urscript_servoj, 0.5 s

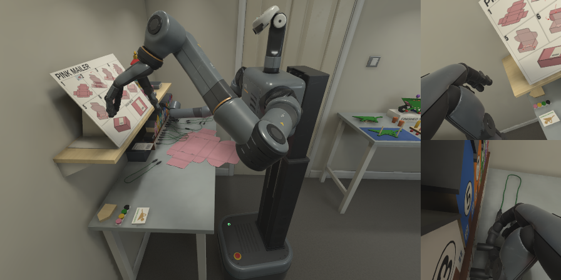R joints 20 31 17 49 -11 -60 111, 524 -696 25, 46 -7 -89, -43 -89 -15, 0, tips 14 35 107, 25 55 110, 6 45 64, -14 43 57. L joints 62 72 -22 117 74 -101 50, 553 240 524, 0 0 -100, -100 0 0, 96, tips 17 13 122, 29 -106 123, 6 -107 125, -18 -107 121. Torso joints 735. Base. Camera 425 818 743, -13 -85 -51, -99 15 0
servoj([0.3446, 0.5434, 0.2975, 0.8529, -0.1851, -1.0402, 1.9442]) # right
rq_move(255) # right
set_thumb([0.014, 0.035, 0.107]) # right
set_index([0.025, 0.055, 0.110]) # right
set_middle([0.006, 0.045, 0.064]) # right
set_ring([-0.014, 0.043, 0.057]) # right
servoj([1.0836, 1.2511, -0.3779, 2.0406, 1.2945, -1.7629, 0.8693]) # left
rq_move(0) # left
set_thumb([0.017, 0.013, 0.122]) # left
set_index([0.029, -0.106, 0.123]) # left
set_middle([0.006, -0.107, 0.125]) # left
set_ring([-0.018, -0.107, 0.121]) # left
set_torso([0.735])
set_base([0.000, 0.000, 0.0000])

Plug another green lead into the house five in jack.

servoj([0.3947, 0.5453, 0.2729, 0.7881, -0.1973, -1.0075, 1.9697]) # right
set_thumb([0.019, 0.053, 0.098]) # right
set_index([0.023, 0.035, 0.096]) # right
set_ring([-0.013, 0.043, 0.057]) # right
servoj([1.0822, 1.2489, -0.3823, 2.0305, 1.2910, -1.7580, 0.8614]) # left
